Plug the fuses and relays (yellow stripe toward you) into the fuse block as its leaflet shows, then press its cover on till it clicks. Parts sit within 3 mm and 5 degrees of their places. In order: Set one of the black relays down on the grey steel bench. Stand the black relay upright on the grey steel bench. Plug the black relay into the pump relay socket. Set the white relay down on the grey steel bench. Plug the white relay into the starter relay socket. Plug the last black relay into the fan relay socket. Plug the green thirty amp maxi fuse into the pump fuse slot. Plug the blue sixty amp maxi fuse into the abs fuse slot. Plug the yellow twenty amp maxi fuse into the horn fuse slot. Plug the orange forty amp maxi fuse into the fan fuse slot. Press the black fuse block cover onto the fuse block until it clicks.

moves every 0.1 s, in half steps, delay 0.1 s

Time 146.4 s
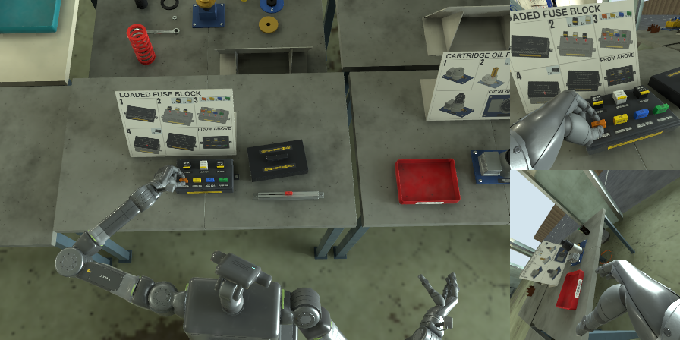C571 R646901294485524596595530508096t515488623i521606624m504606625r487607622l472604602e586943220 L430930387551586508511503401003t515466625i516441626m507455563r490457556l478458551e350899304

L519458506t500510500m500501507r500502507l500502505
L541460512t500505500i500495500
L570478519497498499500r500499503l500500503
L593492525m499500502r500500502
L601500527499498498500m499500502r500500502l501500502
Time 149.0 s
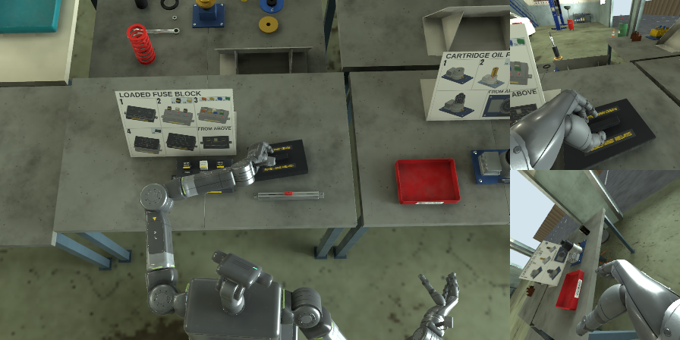C571 R647901294485524596595530508096t515488623i521606624m504606625r487607622l472604602e586943220 L514922406553584509516500401018t515477625i515430626m506457574r490460566l478461560e416893356

L523528522
L517534518
L507534510
L502530504
L498524501
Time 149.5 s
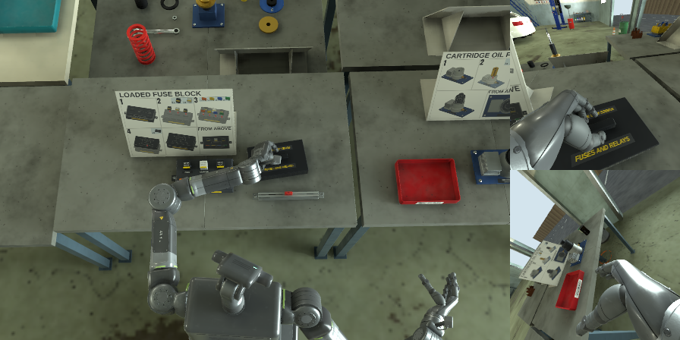C571 R647901294485524596595530508096t515488623i521606624m504606625r487607622l472604602e586943220 L519930411553584509517500401018t515477625i515430626m506457574r490460566l478461560e421897357

L497520499
L497512499
hold
hold
Lt500497500i500504500
Lt500495500i500506500
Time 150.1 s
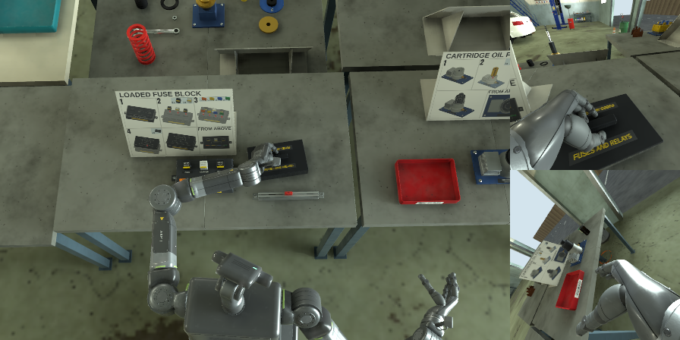C571 R647901294485524596595530508096t515488623i521606624m504606625r487607622l472604602e586943220 L519933411553584509517500401018t516476625i515430626m506457574r490460566l478461560e421900357

Li500507500
Lt499494500i500507500
Lt499495500i500508500
Lt499495500i500509499
Lt500494499i501509499
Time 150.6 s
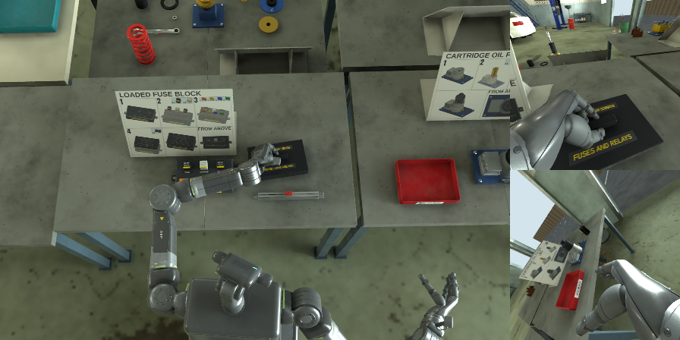C571 R647901294485524596595530508096t515488623i521606624m504606625r487607622l472604602e586943220 L519933411553584509517500401007t515470625i515439626m506456574r490460566l478461560e421900357

Li501508498
Lt501485495i503517494m500500498r500500498l501499498
Lt502475490i505526488m500500497r500500497
Lt502472488i505529486m500500497r500500497l501500497
Lt502473489i505528487m500500497r500500497l500500498
Lm500500497r500500497l500500498
Lm500500497r500500497l500500498
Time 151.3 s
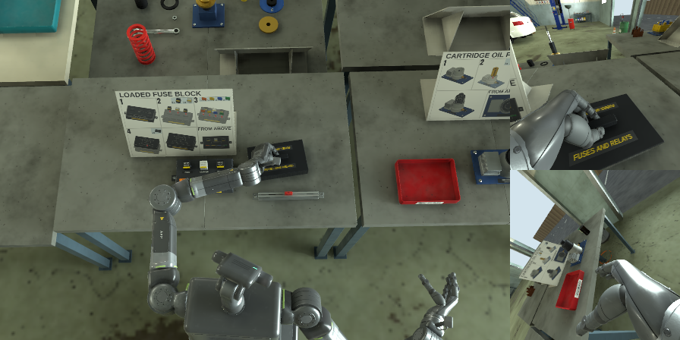C571 R647901294485524596595530508096t515488623i521606624m504606625r487607622l472604602e586943220 L518934411553584509517500401004t516468624i517441626m506456571r490460563l479461557e421900357

hold
L500496500m500500497r500500497l500499498e503490501
L500480500
L498458501t502477491i504525489m500500497r500499497l500499498
L497432499t503475490i504527487m500500497l500499498
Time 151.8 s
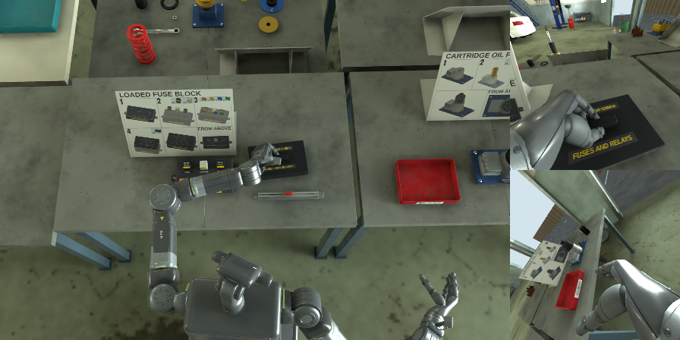C571 R647901294485524596595530508096t515488623i521606624m504606625r487607622l472604602e586943220 L519932411553584509517500401004t515468624i517441626m506456566r490460559l479460553e421898357

L492418498t504477491i504524489
L472418486500502500500t504474490i505526488m500499498r499499499l500499499e477456494
L445432470t504473489i505527487e447462490
L422458456500504500500r499498499e422480485
L409486449e404502479
